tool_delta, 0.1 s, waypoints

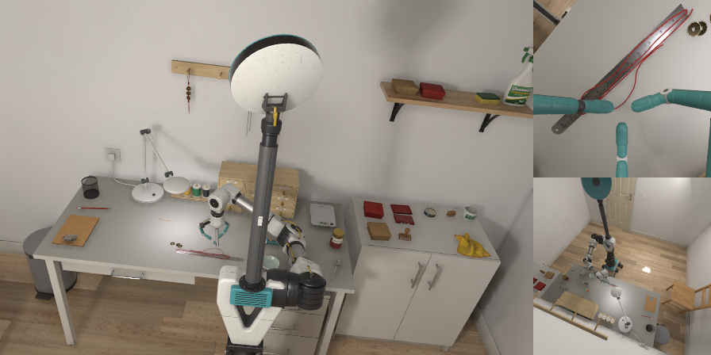R -105 1447 1519, -5 100 7, -21 -8 97, 26, tips 0 -19 166, 17 10 167, -17 10 167. Base. Camera 1503, 6 56 82, 99 -10 0

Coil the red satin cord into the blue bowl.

R503517531509497501496t500501501i499500501m501500501 B500500500
